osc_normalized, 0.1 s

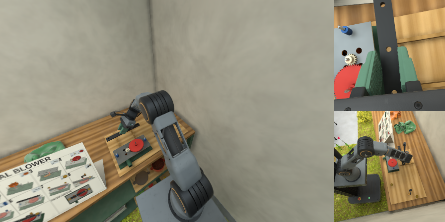R 544 154 158, -8 67 -73, 99 11 0, 25. Base. Camera 12 125 737, 64 -37 -67, -50 -87 0

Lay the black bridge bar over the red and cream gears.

[0.001, -0.005, -0.002, 0.002, -0.005, -0.006, 1.00, 0.000, 0.000, 0.000]
